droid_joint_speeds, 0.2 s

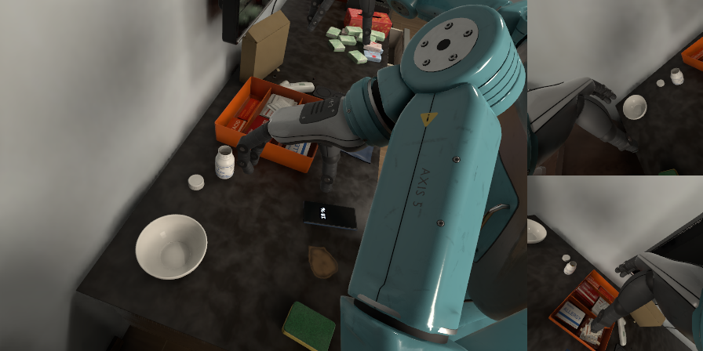R joints 102 46 -44 131 -112 115 -113, 530 -202 410, 0 0 -100, 100 0 0, 96, tips 15 -12 123, 21 106 124, 4 106 125. L joints 96 43 -45 133 61 -114 69, 534 181 378, 0 -1 -100, -100 -1 0, 91, tips 15 7 124, 21 -99 126, 4 -100 125. Torso joints 50. Camera 524 443 679, 10 -62 -77, -95 -30 12

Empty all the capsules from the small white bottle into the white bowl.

[-0.02, 0.00, -0.01, 0.00, -0.02, -0.02, 0.00, 0.00, 0.000, 0.000, 0.000, 0.000, 0.000, 0.000, 0.000, 0.000, 0.000, 0.18, -0.55, -0.52, -0.30, -0.37, 0.14, 0.51, 0.23, 0.000, -0.067, 0.012, 0.000, 0.041, 0.006, 0.000, 0.013, 0.000, 0.006]
